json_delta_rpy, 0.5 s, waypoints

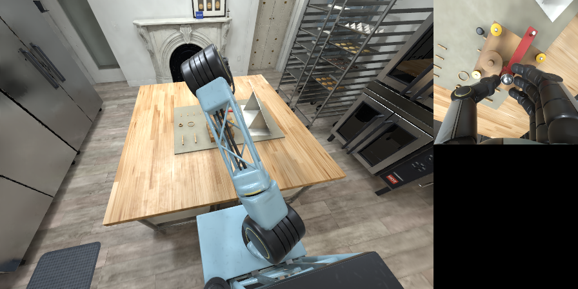R 844 -22 1163, 0 0 -100, -89 -47 0, 25, tips 0 -22 175, 30 19 177, 0 26 179, -30 18 177. Base. Camera 15 187 1791, 62 -14 -77, -22 -98 0

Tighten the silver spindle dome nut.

{"arm": {"position": {"x": 0.0, "y": -1.3, "z": -0.2}, "rotation": {"roll": 0.0, "pitch": 0.1, "yaw": 32.8}, "grip": 0.24, "thumb": {"thumb_x": 0.0, "thumb_y": -8.1, "thumb_z": 0.0}, "index": {"index_x": 0.0, "index_y": 8.7, "index_z": 1.0}, "middle": {"middle_x": 0.0, "middle_y": 4.0, "middle_z": -1.0}, "ring": {"ring_x": 0.0, "ring_y": 9.2, "ring_z": 1.0}}, "base": {"forward": -0.1, "left": 0.0, "turn_left": 0.0}}
